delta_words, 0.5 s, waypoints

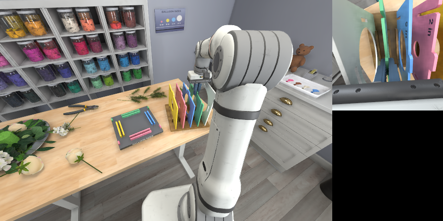R 168 402 576, 0 100 0, -99 0 -14, 5. Camera 580, 0 69 73, 100 0 0

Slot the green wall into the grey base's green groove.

R left 10 up 191 away 2 cw 14 close 4
